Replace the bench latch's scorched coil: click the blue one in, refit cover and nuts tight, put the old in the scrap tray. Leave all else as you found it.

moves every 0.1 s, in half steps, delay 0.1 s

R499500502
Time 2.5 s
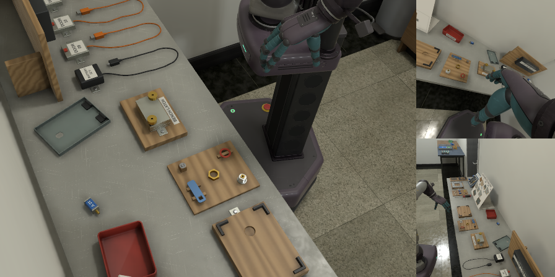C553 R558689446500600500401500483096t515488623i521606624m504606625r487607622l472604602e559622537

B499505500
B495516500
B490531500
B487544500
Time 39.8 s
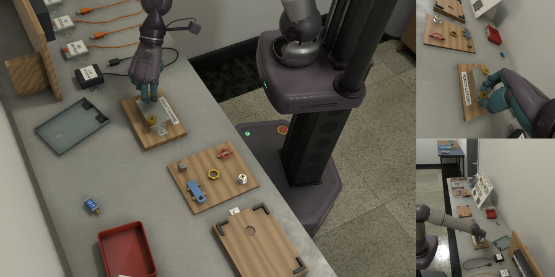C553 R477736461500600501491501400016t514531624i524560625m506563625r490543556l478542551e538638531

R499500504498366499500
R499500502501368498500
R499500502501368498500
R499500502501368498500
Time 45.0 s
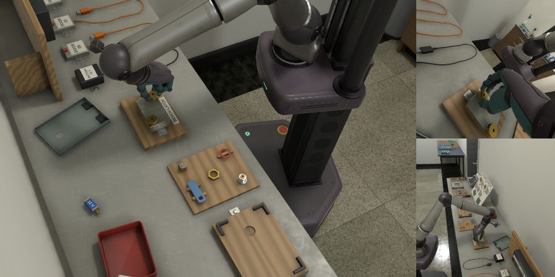C553 R477736462500600500562500579016t515530624i524562625m506562625r490540563l479539557e537651468

R501498503500384500500r500500497l500500498
R501498503500372500500l500500498
R501498503500368500500
R501498503500366500500t500512497i500496499r500501498l500501498
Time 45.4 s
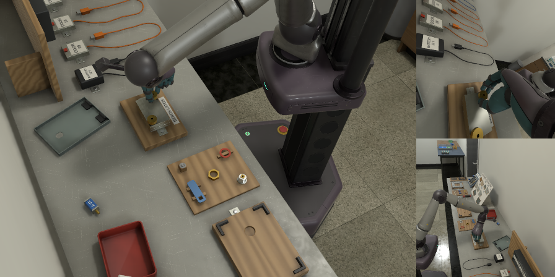C553 R477736462500600500507500600017t516529624i523562625m506561625r490540559l479540554e547644472

R501498503500366500500t500514496i500495499m500494498r500501498
R501498503499368502500t500515496
R501498503499368502500r500501499l500501499
R502498501499372502500r500501499
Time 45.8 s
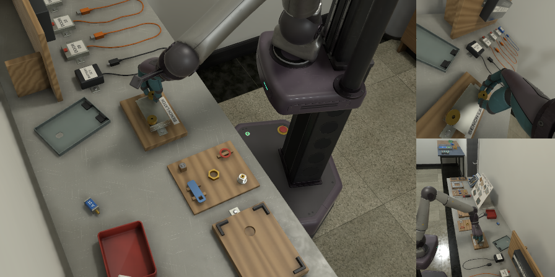C553 R477736462501600500433500574016t516529624i524561625m506561625r490541557l478541552e558635485

R501498503499384502500l500501499
R501498503499400502500
R503498503500410500500t499514496r499501499
R501498503498424499500
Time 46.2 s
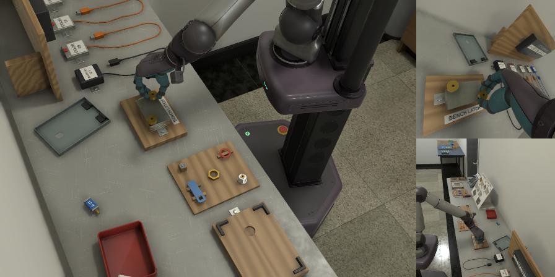C553 R477736461500600500401500512016t516530624i524562625m506561625r490542556l478542551e564630499

R500498504498436499500t499511496i498494498
R499498504497446501500t499510497r500501500
R499500504499448502500
R500500504500450500500t499512497m500492497
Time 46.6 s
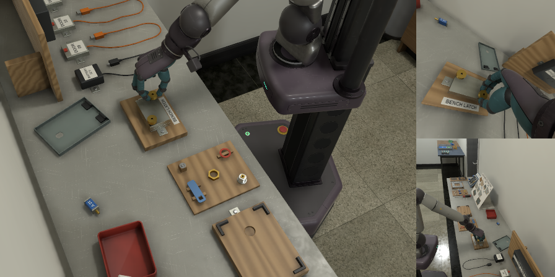C553 R477736461501600500405501470016t515531624i524562625m506562626r490543556l478542551e563629506

R500498504498448499500t499513496
R500498504498446499500
R499498504498444499500
R499498502498442499500
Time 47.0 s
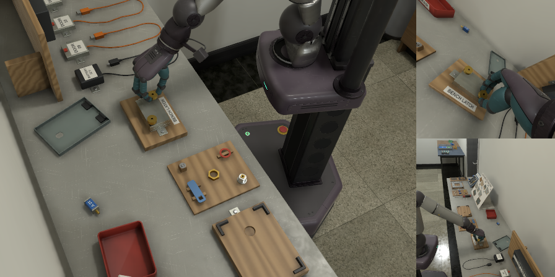C553 R477736462500600501419500442016t516531624i524562625m506562626r490543556l478542551e559629513

R499498502498434499500
R499498502496412499500e423530575
R499498502497390497500
R499496502497374497500
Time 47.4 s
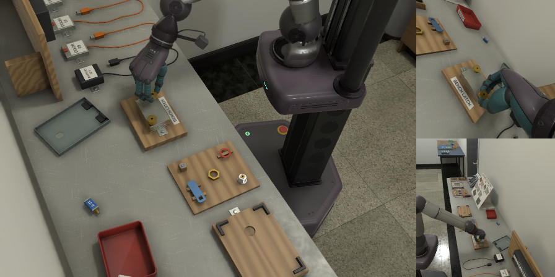C553 R477736462499600502448501414016t515531624i523562625m506562626r490543556l478542551e550632522

R499496502497368497500
R500498504498366499500
R500498504498366499500
R501498503499368497500
